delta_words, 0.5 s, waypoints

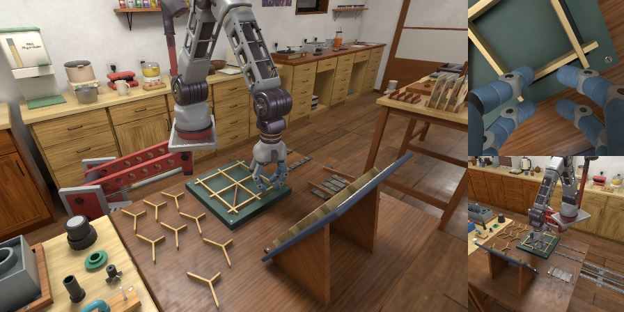R 94 465 631, 0 100 1, 98 0 18, 20, tips 19 -18 147, 18 18 146, -18 18 146, -18 -18 147. Base. Camera 1335, -1 50 86, 100 2 0

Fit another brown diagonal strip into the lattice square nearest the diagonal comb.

R right 174 down 17 away 24 ccw 27 open 1t500500500i500501500m500501500r500500500 B500500500
